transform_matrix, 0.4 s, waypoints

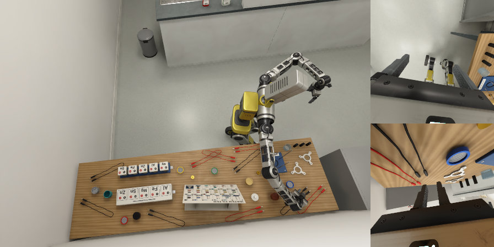R 386 -575 860, 51 57 -64, -74 67 0, 23. L 429 181 1031, 0 0 -100, 0 -100 0, 110. Base. Camera -372 -848 2467, -11 40 -91, 99 16 -5
right matrix: -0.429 -0.742 0.515 0.386 -0.475 0.670 0.570 -0.575 -0.768 0.000 -0.640 0.860; gripper: 0.023
left matrix: 1.000 0.001 0.000 0.429 0.001 -1.000 0.000 0.181 0.000 0.000 -1.000 1.031; gripper: 0.110
base: 0.000 0.000 0.000

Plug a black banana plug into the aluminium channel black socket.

right matrix: -0.455 -0.705 0.544 0.439 -0.450 0.709 0.543 -0.545 -0.768 0.002 -0.640 0.819
left matrix: 1.000 0.001 -0.001 0.429 0.001 -1.000 0.000 0.180 -0.001 0.000 -1.000 1.031
